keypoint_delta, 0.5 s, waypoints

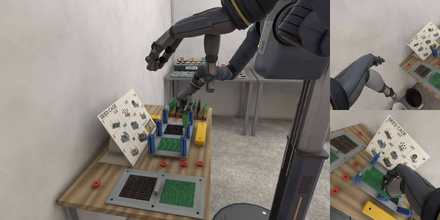R 91 424 946, 8 100 -6, -99 9 12, 0, tips 16 41 123, 21 56 124, 3 54 122, -10 40 66, -22 39 60. L 32 96 395, -26 95 15, 83 30 -47, 96, tips 15 12 123, 21 -106 124, 4 -106 125, -13 -107 122, -28 -104 102. Base. Camera 647, -1 40 92, 100 3 0

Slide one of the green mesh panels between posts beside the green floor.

R508508499487503502486500501t502516494i500491496m501493496r500500500l500500500 L500500500 B500500500
